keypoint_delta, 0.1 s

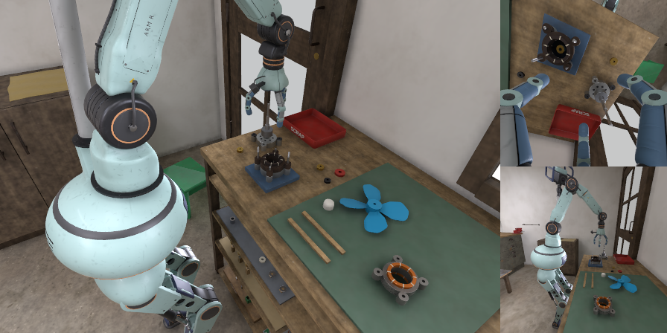R 69 483 857, 0 100 1, -39 -1 92, 113, tips 0 -65 147, 56 32 147, -56 32 146. Base. Camera 666, 1 63 77, 100 -1 0

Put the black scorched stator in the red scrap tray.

R499507456479499486521501509t500501500i500500500m500500500
